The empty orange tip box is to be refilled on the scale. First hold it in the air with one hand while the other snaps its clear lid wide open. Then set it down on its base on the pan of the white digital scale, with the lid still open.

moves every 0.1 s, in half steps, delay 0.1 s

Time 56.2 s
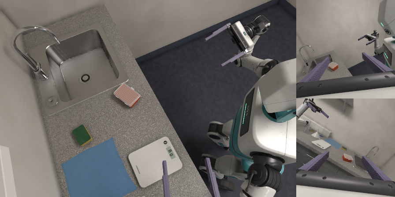C564 R559690396414512451450462578128e624756434 L516669275493512599599508506128e549730203

hold
R489506498499500498500
R472514499498498497500
R452524496496496495500
R436534495497494492500
R424540495496494491500
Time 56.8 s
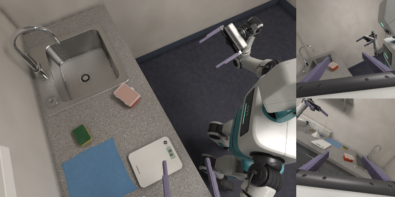C564 R551694395415514449447465578128e624758432 L516669275493512599599508506128e549730203

R416544495496494491500
R414544495496494491500
R414544495494494489500e465504486
R414544495494494489500e458504484
R414544495496494491500
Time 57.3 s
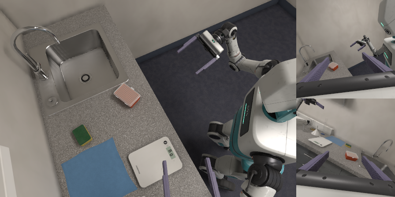C564 R528706394421519442439474575128e617760429 L516669275493512599599508506128e549730203

R414546495496494491500
R412544493493494490500
R412544493494494489500
R414544495496494491500
R414544495496494491500e442488479
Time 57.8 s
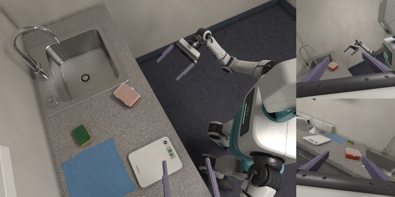C564 R504718392427523435432484571128e604758426 L516669275493512599599508506128e549730203

R414544495494494489500e439484475
R414544495494494489500
R414544495496494491500
R419540495496494491500
R428534497496496491500
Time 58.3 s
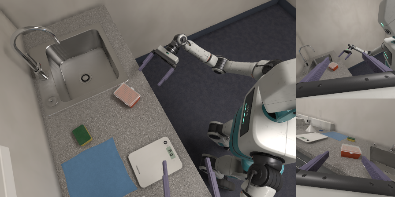C564 R480731390435527429425495566128e588752420 L516669275493512599599508506128e549730203

R442528496495498494500
R459520496498498497500
R477510500
R491504502
hold
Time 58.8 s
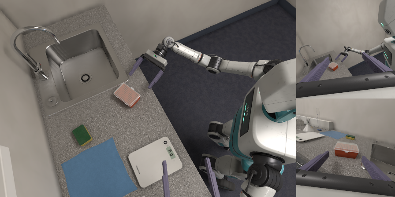C564 R468737389438527426423500564128e577743416 L516669275493512599599508506128e549730203

hold
R499500498
R489510488
R478520477
R468524467
R464526459
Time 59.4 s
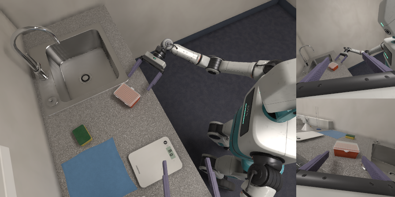C564 R467738388438527427424499564128e576743414 L516669275493512599599508506128e549730203

R465522456498500501500
R466518461
R467514462498500501500
R468512461497500502500
R472510466
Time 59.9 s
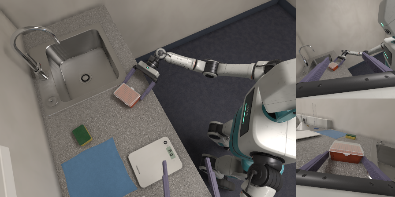C564 R456745376438526426423500564128e569740407 L516669275493512599599508506128e549730203

R479508476
R489504488
hold
R500500500
hold
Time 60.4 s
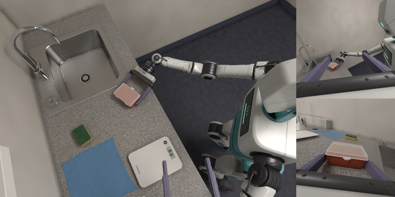C564 R451746370438525426423500564128e566737403 L516669275493512599599508506128e549730203

R500502500500500500489
hold
hold
hold
R500496500
R500482500
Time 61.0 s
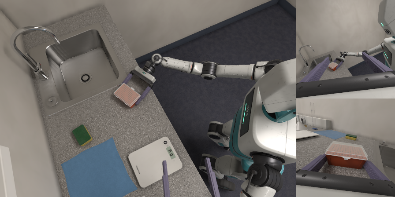C564 R451747370438525426423500564120e566737403 L516669275493512599599508506128e549730203

R500466500
R500452500e496490498
R500446500
R500454500
R501470502
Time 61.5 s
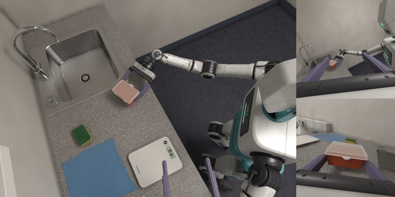C564 R451737370438525426423500564120e565735403 L516669275493512599599508506128e549730203

R500484500498500501500
hold
hold
hold
R506490488500502500500 L493502510498494497500
R514478472500504500500 L485504524494486495500
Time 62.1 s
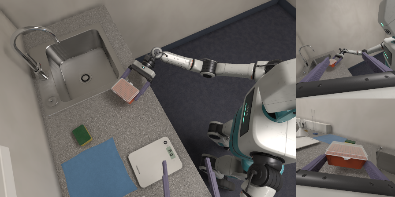C564 R451733370438524426423500564120e565734404 L516669275493512599599508506128e549730203

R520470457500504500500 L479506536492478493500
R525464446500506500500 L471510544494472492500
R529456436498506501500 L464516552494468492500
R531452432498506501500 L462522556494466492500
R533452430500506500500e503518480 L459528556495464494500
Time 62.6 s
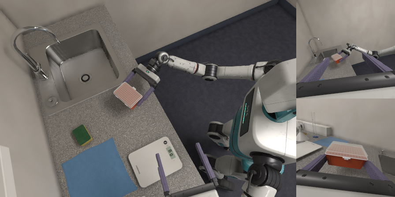C564 R457724357434524429427500568120e569742402 L509672285473520594596502528128e552725199

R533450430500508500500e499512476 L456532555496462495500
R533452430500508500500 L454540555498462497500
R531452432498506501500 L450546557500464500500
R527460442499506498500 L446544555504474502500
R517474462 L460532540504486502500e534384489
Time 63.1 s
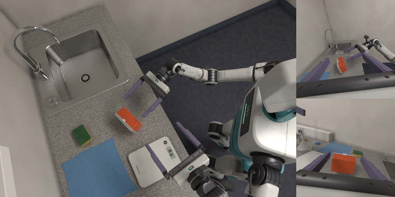C564 R466711338428524435432499574117e568745396 L496682301443524578581500559128e558710193

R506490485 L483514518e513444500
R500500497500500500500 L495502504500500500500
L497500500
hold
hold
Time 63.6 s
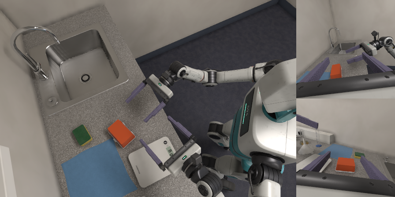C564 R468707333427525436434500575117e567744394 L491686306438523575577500564128e563694191

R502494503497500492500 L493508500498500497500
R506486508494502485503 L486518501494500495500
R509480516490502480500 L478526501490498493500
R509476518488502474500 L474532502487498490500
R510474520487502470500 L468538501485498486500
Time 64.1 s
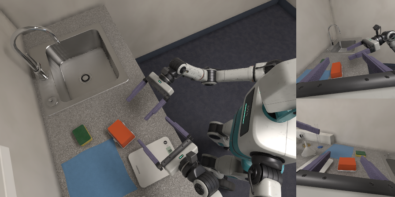C564 R470704335429528435435510575117e565741395 L488689307439529574577500564128e564686192

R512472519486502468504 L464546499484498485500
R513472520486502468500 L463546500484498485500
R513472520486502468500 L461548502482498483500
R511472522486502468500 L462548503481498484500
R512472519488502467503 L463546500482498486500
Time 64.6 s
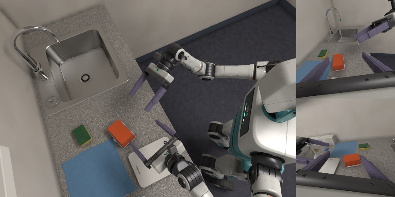C564 R473697340437539432443536574121e560728397 L479700307442546568576499565128e560670201

R513472518486502468500e485450496 L463546500482498486500
R513470518486502468500e490454497 L464546499481496484500
R513472520486504468500e490450500 L463546500482496483500
R513470520486504468500 L463546500484498485500
R513470518486502468500 L463544498482498486500
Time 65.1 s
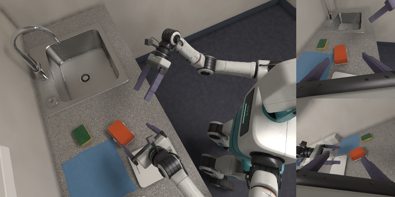C564 R477689346451547427462564567124e557715397 L468715308451568555574499567128e549661213

R514470519486502468503 L468540497483498488500
R513470520487502470500 L474532499487498490500
R512474516489502476500 L477526500490498490500
R508480511491502482500 L483520500492498493500
R504488509495502486500 L488514501495500496500
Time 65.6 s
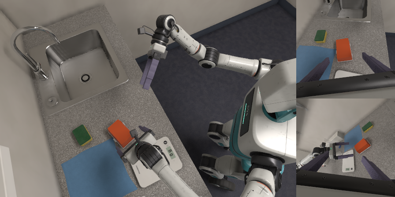C564 R480680351464550421484580558127e557700398 L459725307459580544573500568128e539660225

R502492503 L494508499
hold
hold
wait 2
R500500500
L495508504500500500491
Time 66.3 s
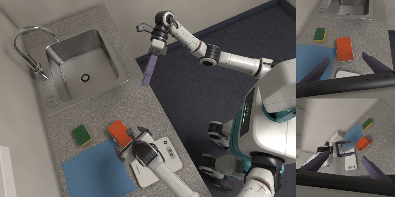C564 R481679352466550420490582556127e557697398 L458727308461582542573500568128e538660227

L484522509
L478536517500500500484
L474544519
L477546522500500500482
L477544522
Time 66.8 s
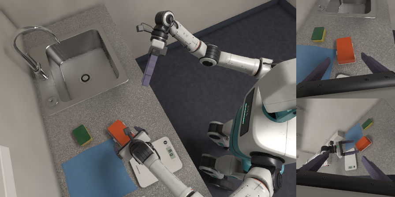C564 R481679352466550420490582556127e557697398 L453734311461582542573500568112e533663232

L480540520
L485532516
L491520512
L496508505
L498502501500500500497
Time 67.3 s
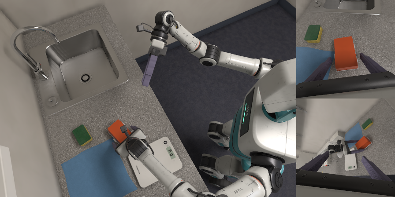C564 R481679352466550420490582556127e557697398 L449744316461582542573500568110e528667238

hold
hold
L502500499500500500497
L502500499500500500497
hold
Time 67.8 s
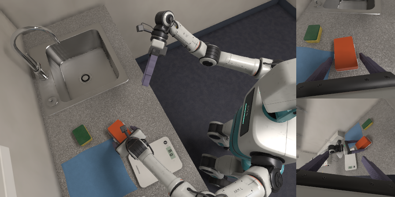C564 R481679352466550420490582556127e557697398 L449744316461582542573500568107e527667238

hold
L500500500500500500467
hold
hold
hold
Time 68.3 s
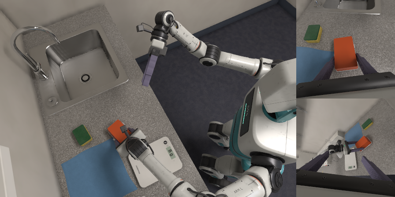C564 R481679352466550420490582556127e557697398 L449744316461582542573500568078e528667238

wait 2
L500490500
L500474500
L498458501
L500448500
L500450500
L500462500
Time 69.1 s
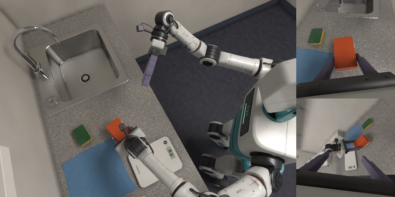C564 R481679352466550420490582556127e557697398 L449736316461582542573500568078e529664238

L500476500
L500490500
hold
hold
L501494502499506506500
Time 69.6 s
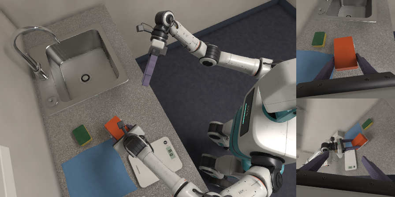C564 R481679352466550420490582556127e557697398 L449731316461582542573500568078e530663238

L504488505497512510500e503502488
L506480505496518515500e505502484
L508476507494524519500e508500481
L509472508494526522500e510500480
L509470508494526522500
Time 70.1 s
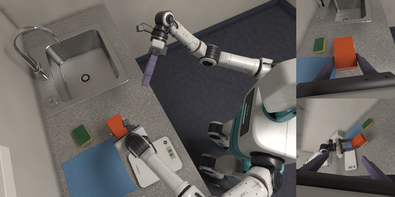C564 R481679352466550420490582556127e557697398 L450727317458579545581511558078e532663235

L510470507492526523500
L510470510492528523500
L510472510492526523500
L509474508491526524500
L512472509491526524500
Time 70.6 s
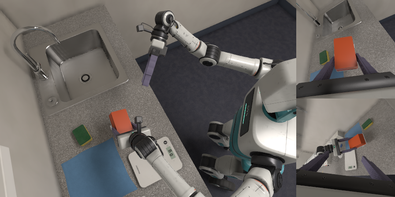C564 R481679352466550420490582556127e557697398 L452719319453572551588533534078e534663230

L512474509491524524500
L509476508492524526500
L509474508492522526500
L510474507489522526500
L512474509489522526500
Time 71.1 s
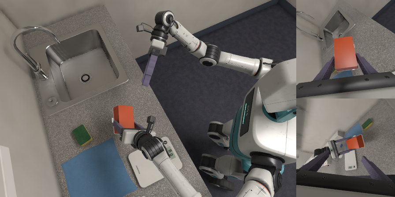C564 R481679352466550420490582556127e557697398 L455712322449565556582557509078e537663225

L509474508490522527500
L509476508489522528500
L510476510489520528500
L512478509489518528500
L510478507489518528500
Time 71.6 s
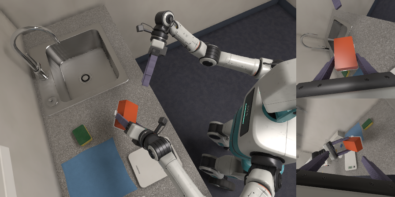C564 R481679352466550420490582556127e557697398 L458705324444557560563576486078e539663222

L510478507487518530500e504504489
L512478509487518530500
L512478509487516530500
L510480507487514530500
L509480508487514530500
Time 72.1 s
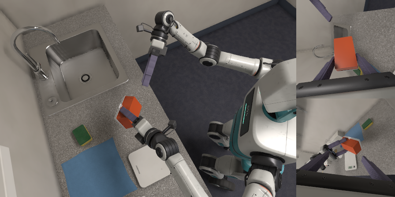C564 R481679352466550420490582556127e557697398 L461699326440548564535588467078e542662220

L509482508486514531500
L510482507484514529500
L510482507484512529500
L510482507486512531500
L510484507486510531500
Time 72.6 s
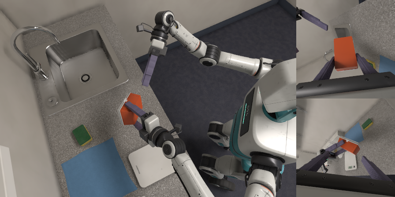C564 R481679352466550420490582556127e557697398 L464694328436540566507588453078e544661219

L510484507486510531500
L510484507484510532500
L510486507484508532500
L510488507483506530500
L510488507483506530500
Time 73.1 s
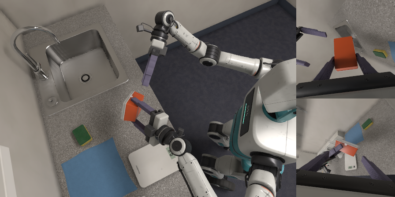C564 R481679352466550420490582556127e557697398 L467689331432529567473576440078e544662217

L512488509482506533500
L509490506483506530500
L508492507483504528500
L509492506486502525500
L506494505490502520500
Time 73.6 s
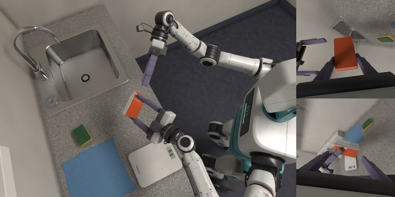C564 R481679352466550420490582556127e557697398 L470686333428519567451553431078e543663217

L504496502492502513500
hold
hold
hold
R493508488
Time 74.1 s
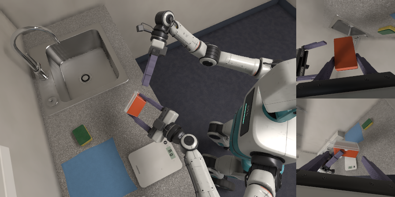C564 R481679352466550420490582556127e557697398 L471685333427516566445543429078e542664218

R488518474
R484524462502500499500
R483524458
R482526459
R484526462
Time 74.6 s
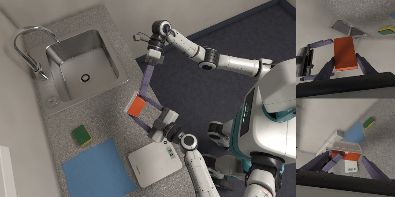C564 R477684343467551421490582557127e556699395 L471685333427516566445544429078e542664218

R485524464
R485522466
R487518470
R490514477
R496508488
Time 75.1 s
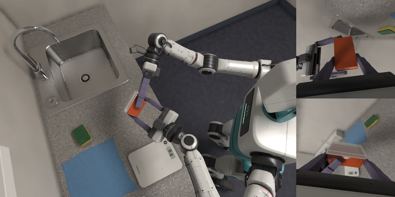C564 R473690335467551421490582557127e555702390 L471685333427516566445544429078e542664218

hold
hold
R498500501500500500489
Re497498490
hold
hold
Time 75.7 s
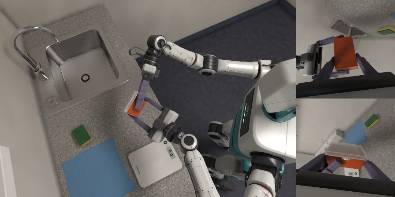C564 R473691333467551421490582557120e555702388 L471686333427516566445544429078e543664218

hold
R502500499500500500495
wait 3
L498500501500500500534
hold
hold
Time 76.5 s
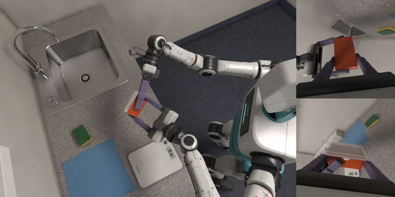C564 R473691333466551421490582557120e554703388 L471686333427516567445544429078e543664218

hold
hold
hold
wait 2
L505500496
L513498490
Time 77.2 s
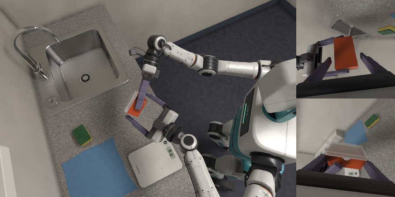C564 R473691333467551421490582557120e554703387 L470685333427516566445544429112e543664218

L518496484
L523496480
R500500500502500503500 L528494474
R498500497506500511500 L533492468
R498500494509500518500 L536490465498500501500e530522460
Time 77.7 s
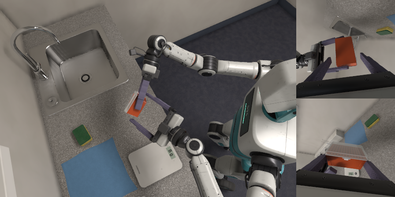C564 R473691333466551421489581557120e554703387 L476684329427516566445544429112e547665212

R500502490511498524500 L537490462497502502500e533526460
R497504490512498529500 L532490463494504505503
R497502490513498530500 L525486464490506507500
R497502490514498532500 L516486468487508510505
R499500488514498532500 L510486473486508511500
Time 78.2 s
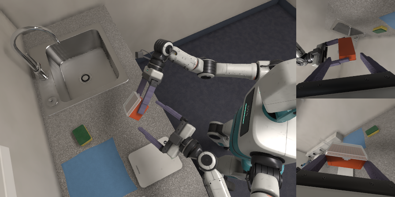C564 R472691331456550426473571564120e555711388 L485682319428516568442539429112e557671201

R499500488514498532500 L505486476486508511500
R499500488514498532500 L505486476486510511503
R498500487514498532500 L504488475484510512505
R498500487514498532500 L504488475484508512500
R497500490514498532500 L504486475486508511503
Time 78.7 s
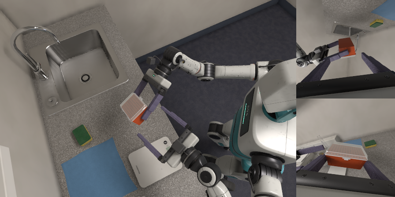C564 R472691327441544432451547573120e556720389 L487678311433518572431522431122e565675196

R500500490514498532500 L505486476486508511500
R500498487514498532500e508530497 L503490480486508511500
R500498487514498532500 L498494487486510511500
R500498487514498529500 L489498496489508508503
R499500488512498526500 L481506512492504506500
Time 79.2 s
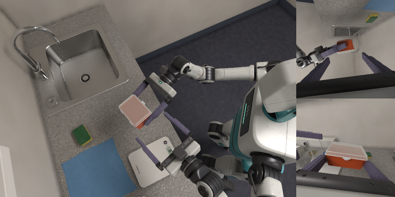C564 R471691324430533437439519577120e559728390 L488674305437521575424505435125e568680193

R498498491510498523500 L478510521495502504500
R499498496508500517500 L480510523
R500498497504500509500 L484508519
L491506514500500500500
L494504509
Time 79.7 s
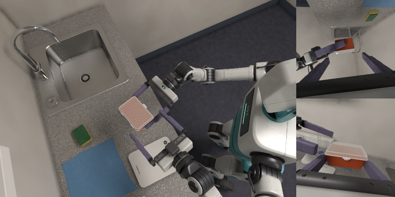C564 R471691322425525439437500577120e560732391 L483676309438522575423500437128e566672197

hold
hold
hold
L488506511500500500472
L480514523
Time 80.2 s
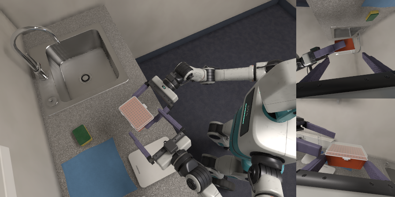C564 R471691322425525438437500577120e560732391 L481677311438522575423500437128e565670198

L479518526
L483514520
L490508510
hold
hold
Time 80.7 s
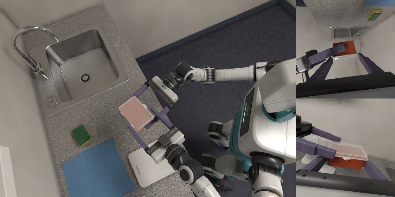C564 R471691322425525438437500577120e560732391 L477681317438523575423500437100e562662204

R500500500500500500490 L500498500500500500460
L500500500500500500460
L500500500500500500460
hold
L500500500500500500460
